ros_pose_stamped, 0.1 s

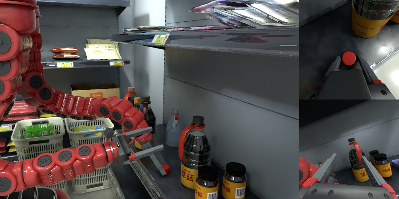R 523 -196 196, 99 1 15, 7 -92 -39, 80. L 608 -99 18, 47 -26 -85, -48 -88 0, 56. Camera 209 -949 532, 36 90 -24, 93 -36 1
right_pose: {position: {x: 0.5235, y: -0.1959, z: 0.1960}, orientation: {x: -0.638, y: 0.129, z: -0.743, w: 0.159}}
right_gripper: {position: 0.0800}
left_pose: {position: {x: 0.6077, y: -0.0985, z: 0.0185}, orientation: {x: 0.932, y: -0.235, z: 0.267, w: 0.070}}
left_gripper: {position: 0.0559}

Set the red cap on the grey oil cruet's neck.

left_pose: {position: {x: 0.6072, y: -0.0984, z: 0.0183}, orientation: {x: 0.932, y: -0.236, z: 0.267, w: 0.066}}
left_gripper: {position: 0.0159}
